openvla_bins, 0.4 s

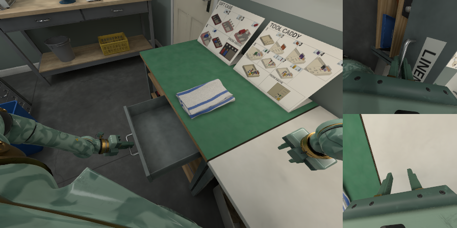R 415 140 491, 17 40 90, 43 79 -44, 40. L -214 163 723, 72 11 68, 55 -69 -47, 10. Base. Head 24 52. Camera 1349, 0 -62 -79

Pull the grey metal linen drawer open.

128 128 128 128 128 128 94 121 130 126 128 128 128 1 128 128 128 128 128
